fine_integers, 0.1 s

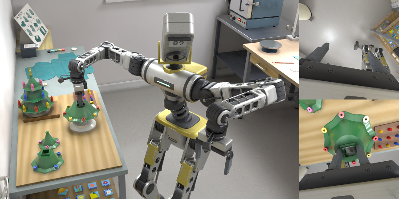R 277 -435 970, 0 0 -100, -52 -86 0, 40. L 359 435 1105, 0 0 -100, 0 -100 0, 110. Base. Camera 1221 917 1942, -64 -58 -51, -67 74 0
27702,-43479,97013,-30226,8448,70,3972,35901,43475,110549,-31414,-12,-2,11000,0,0,0

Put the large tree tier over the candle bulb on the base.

27671,-43435,94668,-30244,8451,25,0,35888,43487,110545,-31417,-12,-5,11000,-3,0,-1
